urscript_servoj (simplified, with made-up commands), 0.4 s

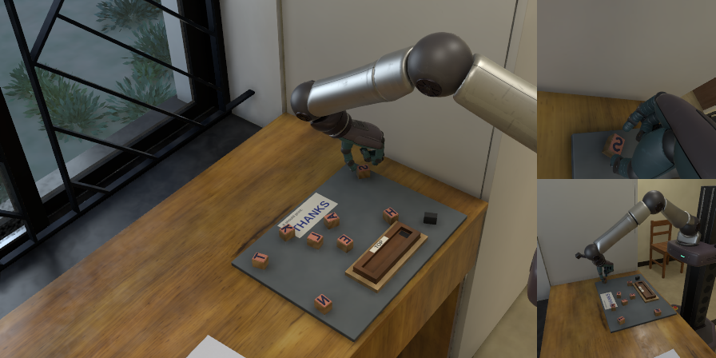R joints -16 65 -23 65 -9 80 133, 583 -62 48, -3 -4 -100, -63 -78 5, 21, tips 15 22 124, 15 72 125, 6 44 74, -10 40 66, -21 39 60. Torso joints 645. Camera -25 982 1040, 49 -58 -65, -79 -61 -6
servoj([-0.2877, 1.1296, -0.4061, 1.1300, -0.1539, 1.3946, 2.3289])
rq_move(200)
set_thumb([0.015, 0.022, 0.124])
set_index([0.015, 0.072, 0.125])
set_middle([0.006, 0.044, 0.074])
set_ring([-0.010, 0.040, 0.066])
set_little([-0.021, 0.039, 0.060])
set_torso([0.645])

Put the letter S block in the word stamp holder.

servoj([-0.2855, 1.1553, -0.4019, 1.1230, -0.1488, 1.3765, 2.3384])
